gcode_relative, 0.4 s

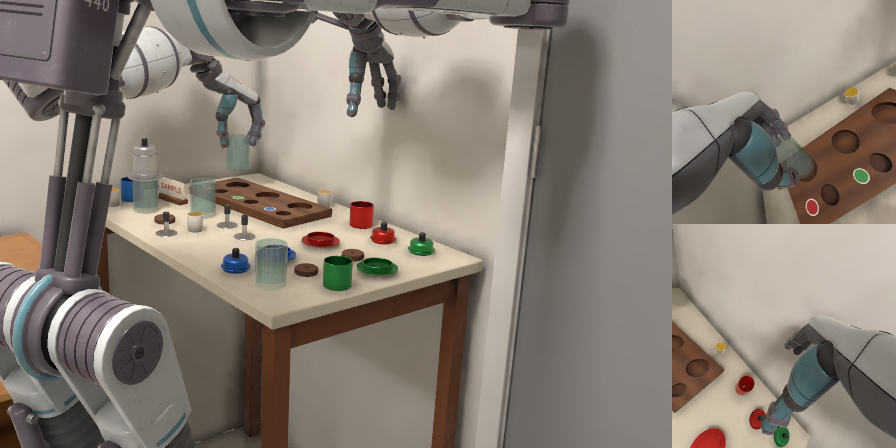R 774 38 281, 0 0 -100, 100 0 0, 119, tips 21 -14 152, 30 130 154, 6 130 155. L 857 437 138, -2 -1 -100, -93 36 1, 50, tips 22 -17 153, 33 -88 155, 9 -87 155. Base. Camera -803 -813 581, 82 48 -30, 51 -86 4

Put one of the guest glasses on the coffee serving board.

T2 G91 G1 X4.5 Y3.1 Z-17.7 A-0.1 B0.0 C0.4 S35.2
